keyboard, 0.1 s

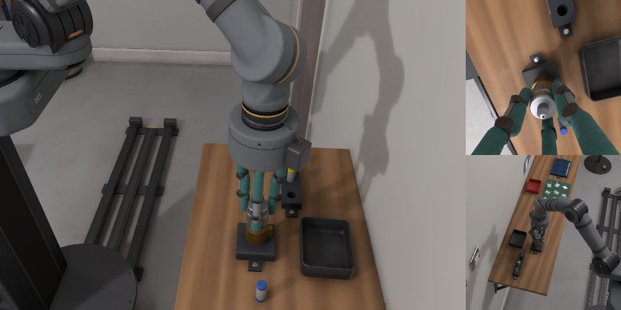R 44 542 470, 0 100 0, 93 0 37, 37. Camera 637, 0 66 75, 100 0 0

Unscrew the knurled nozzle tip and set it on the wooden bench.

> q11 x36
